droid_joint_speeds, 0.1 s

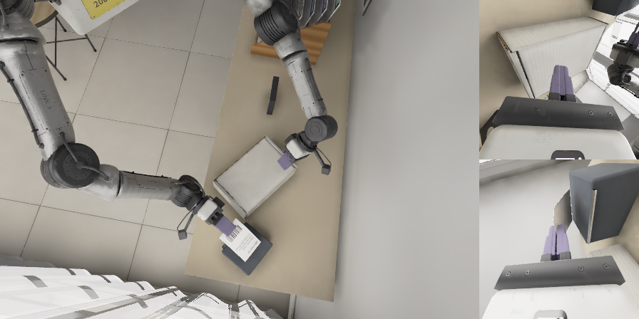R joints 61 24 -117 67 -40 -53 49, 661 -166 911, 97 14 -18, -18 -2 -98, 0. L joints 52 14 -59 41 91 -70 1, 623 104 907, -9 -61 -79, -11 -78 62, 0. Torso joints 503. Camera 759 -246 1891, -23 24 -94, 67 74 3

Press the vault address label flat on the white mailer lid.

[0.16, 0.07, 0.02, 0.79, 0.37, -0.60, -0.53, 1.00, -0.02, 0.03, 0.00, 0.04, 0.00, 0.00, 0.02, 1.00, 0.002]
